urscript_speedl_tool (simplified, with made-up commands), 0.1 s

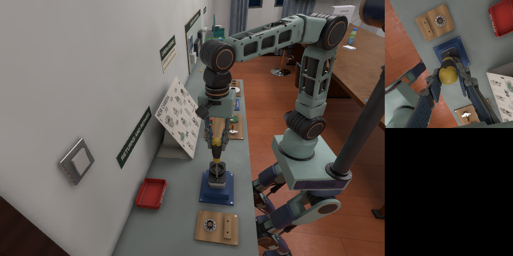R 49 434 474, 0 100 0, -95 0 31, 31. Base. Camera 731, -4 61 79, 100 7 0

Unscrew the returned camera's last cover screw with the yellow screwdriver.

speedl(in_tool([0.000, 0.000, 0.000, 0.00, 0.00, 0.00]), a=5)
rq_move(255)
set_base([0.000, 0.000, 0.00])
